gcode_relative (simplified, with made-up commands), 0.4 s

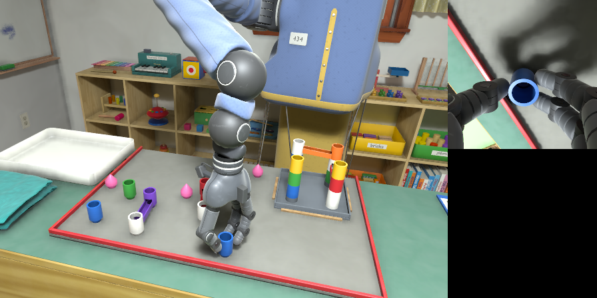R 853 4 56, 0 0 -100, -94 34 0, 27, tips 0 -26 177, 15 24 179, -15 23 178. Base. Camera 1354 229 548, -81 -38 -44, -44 90 3

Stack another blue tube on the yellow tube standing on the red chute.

G91 G1 X-2.1 Y0.8 Z13.4 A0.0 B0.0 C0.0 S8.1
M100 (thumb) 0.0 18.2 -6.3
M100 (index) 0.0 -11.4 -4.3
M100 (middle) 0.0 -9.5 -4.3
